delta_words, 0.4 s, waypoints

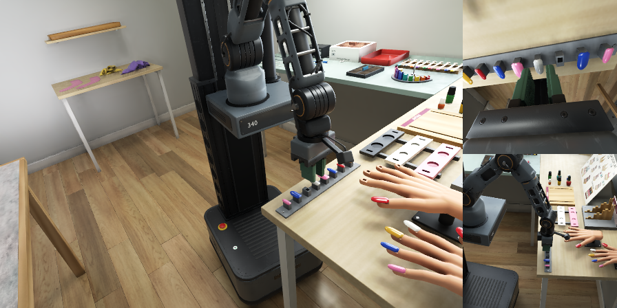R 142 420 560, 0 100 0, -81 0 -59, 22. Base. Camera 1271, -8 51 85, 99 15 0

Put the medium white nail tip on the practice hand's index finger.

R down 19 away 1 tipaway 0 B500500500
